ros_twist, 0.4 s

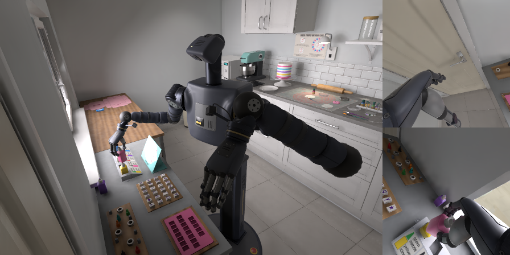R 313 -535 181, 0 0 -100, 100 10 0, 36, tips 15 17 124, 24 68 125, 7 68 126, -10 42 56, -22 42 51. L 466 324 474, 0 0 -100, -100 0 0, 96, tips 15 12 123, 21 -106 124, 4 -106 125, -13 -107 122, -28 -104 102. Base. Camera 809 578 860, -64 -63 -44, -67 74 -7

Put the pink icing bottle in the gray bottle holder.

right_twist: {linear: {x: -0.043, y: -0.141, z: -0.093}, angular: {x: 0.01, y: -0.01, z: -0.70}}
right_gripper: {position: 0.022}
right_thumb: {thumb_x: 0.000, thumb_y: 0.000, thumb_z: 0.000}
right_index: {index_x: 0.000, index_y: 0.000, index_z: 0.000}
right_middle: {middle_x: 0.000, middle_y: 0.000, middle_z: 0.000}
right_ring: {ring_x: 0.000, ring_y: 0.000, ring_z: 0.000}
right_little: {little_x: 0.000, little_y: 0.000, little_z: 0.000}
left_twist: {linear: {x: 0.000, y: 0.000, z: 0.000}, angular: {x: 0.00, y: 0.00, z: 0.00}}
left_gripper: {position: 0.096}
left_thumb: {thumb_x: 0.000, thumb_y: 0.000, thumb_z: 0.000}
left_index: {index_x: 0.000, index_y: 0.000, index_z: 0.000}
left_middle: {middle_x: 0.000, middle_y: 0.000, middle_z: 0.000}
left_ring: {ring_x: 0.000, ring_y: 0.000, ring_z: 0.000}
left_little: {little_x: 0.000, little_y: 0.000, little_z: 0.000}
cmd_vel: {linear: {x: 0.000, y: 0.000}, angular: {z: 0.000}}
